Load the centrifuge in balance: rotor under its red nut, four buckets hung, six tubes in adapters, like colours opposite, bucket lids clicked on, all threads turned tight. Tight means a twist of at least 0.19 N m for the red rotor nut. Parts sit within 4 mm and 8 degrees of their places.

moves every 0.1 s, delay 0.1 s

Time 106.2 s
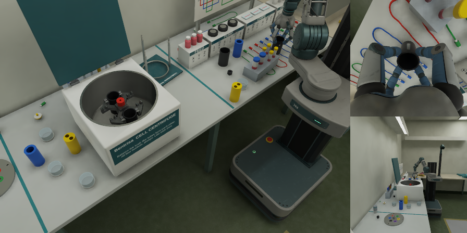C551 R648741591500600500438500579054t500462657i536500657m500536656r463500657e645624541

Rt500519493i471500488m500472488r529500487
hold
hold
R500486499
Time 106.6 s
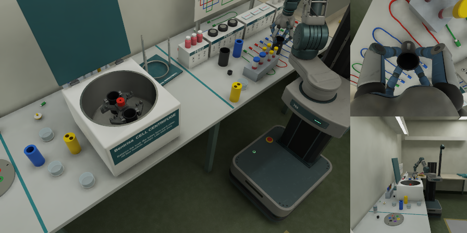C551 R648741591500600500438500579052t500463656i535500656m500534656r465500657e645624541

R498472498
R491460494500498500500
R484455490500497500500e493484467
R478452486500496500500e492485463
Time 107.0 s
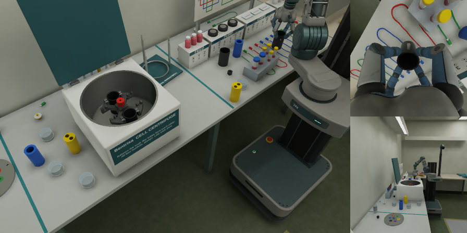C551 R645729589500600500437500578052t500463656i535500656m500534656r465500657e644620534

R476451484500496500500e491488463
R474452483499496500500
R472452483499496500500
R471453483500496500500
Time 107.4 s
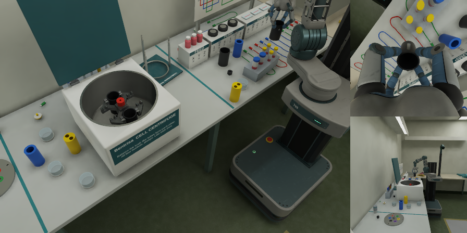C551 R635709582500600500433500574052t500463656i535500656m500534656r465500657e640615518

R470455481500495500500
R467458479499494500500
R464462477499494500500
R460469475499494500500
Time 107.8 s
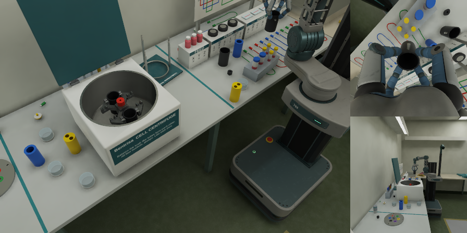C551 R622690574500600500427500569052t500463656i535500656m500534656r465500657e637613505

R457475473499493500500
R454483471499492500500
R453489470500492500500
R452493469500492501500e493500488
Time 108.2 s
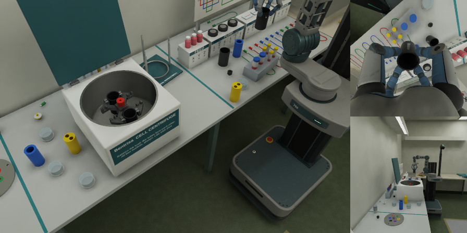C551 R604681562500600500421500561052t500464656i535500656m500534656r465500657e632613497

R452495469500492501500
R453496470499492500500
R452496469499492500500
R452496469500493501500
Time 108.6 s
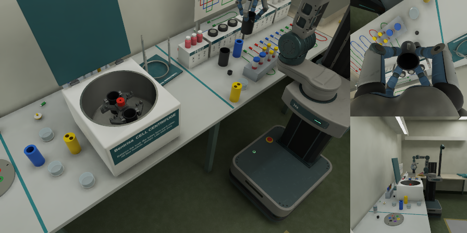C551 R581679547501600500413501550052t500464656i535500656m500534656r465500657e626613492

R453496469500493501500
R453497470500492500500
R452497470500492500500
R452496469500492501500
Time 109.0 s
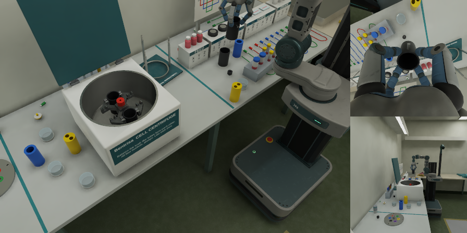C551 R563677536501600500409501541052t500464656i535500656m500534656r465500657e620613490

R453496469500492501500
R457497472500493501500
R462499476500494501500
R475504484500496501500
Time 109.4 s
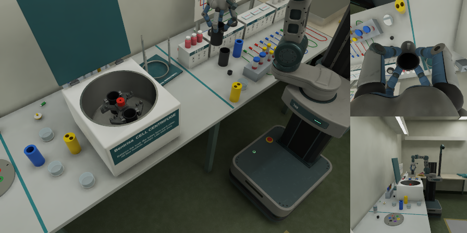C551 R544676523500600500405500532052t500464656i535500656m500534656r465500657e609614489

R487508491500497500500
R495506497
hold
hold
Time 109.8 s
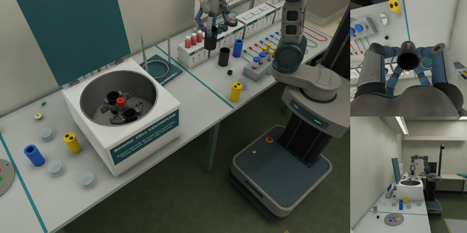C551 R538679519500600500404500528052t500464656i535500656m500534656r465500657e603615489

hold
hold
R500500500
B505500500
B513500500
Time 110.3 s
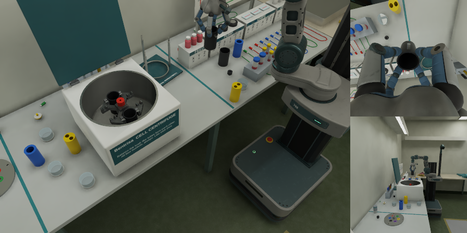C551 R538679519500600500404500528052t500464656i535500656m500534656r465500657e603615488

B523500500
B533500501
B541500501
B548500501
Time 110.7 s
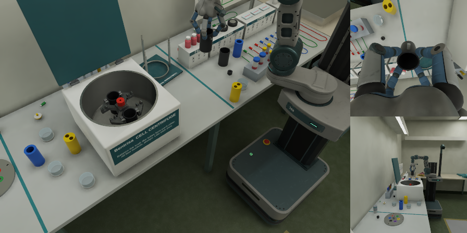C551 R531678514500600500404500528052t500464656i535500656m500534656r465500657e596615483

B554500501
B560500501
B564500501
B566500501
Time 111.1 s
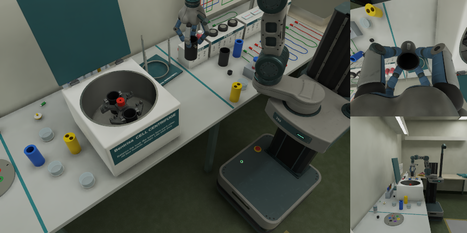C551 R512679499500600500404500528052t500464656i535500656m500534656r465500657e577615468

Rt500517494i472499488r528499488 B567500501
Ri472499488r528499488 B567500501
Ri472499488r528499488 B566500501
Ri472499488r528499488 B563500501
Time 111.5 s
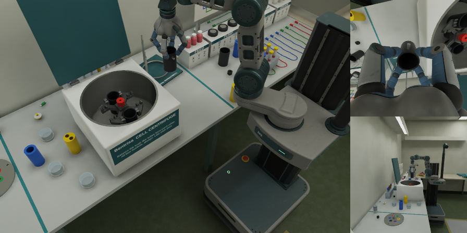C551 R489679480500600500404500528052t500463656i535500656m500534656r465500657e554615450

Ri472499488r528499488 B559500501
Ri472499488r528499488 B553500501
Ri472499488r528499488 B546500500
Ri472499488r528499488 B538500500
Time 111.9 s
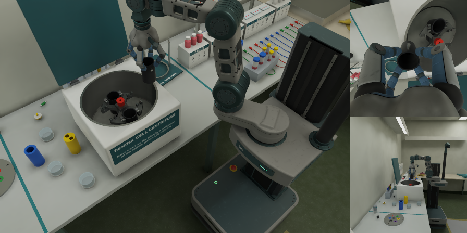C551 R468679463500600500404500527052t500463656i535500656m500534656r465500657e534615433

Ri472499488r528499488 B530500500
Ri472499488r528499488 B521500500
Ri472499488r528499488 B512500500
Ri472499488r528499488
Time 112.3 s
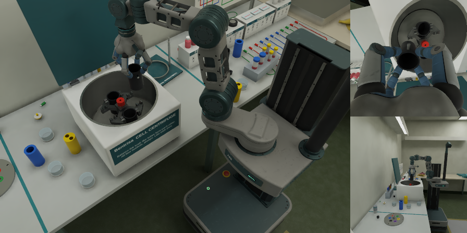C551 R457679454500600500404500527052t500463656i535500656m500534656r465500657e522615424

Ri472499488r528499488
Ri472499488r528499488
Ri472499488r528499488
Ri472498488r528498488
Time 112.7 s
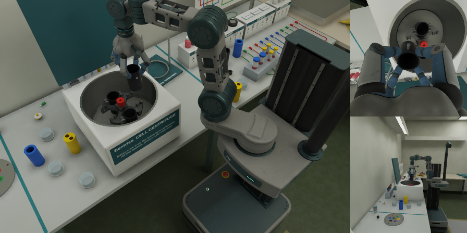C551 R457679454500600500404500527052t500463656i535500656m500534656r465500657e522615424

Ri472498488r528498488
Ri472498488r528498488
Ri472498488r528498488
Ri472498488r528498488
Ri472498487r528498487
R500499500i472498487r528498487
R498492498i472498488r528498488
R494486496500499500500i472498488r528498488
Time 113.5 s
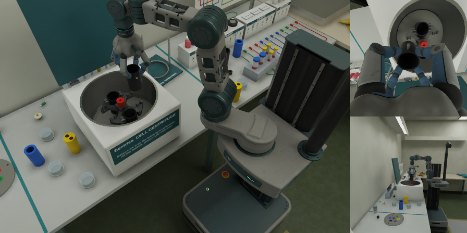C551 R457679454500600500404500527052t500463656i535500656m500534656r465500657e522615424

R483491490500497500500i472498488r528498488
R472502483500496500500i472498487r528498487
R465509478500495500500i472498487r528498487
R465511478500494500500i472498488r528498488
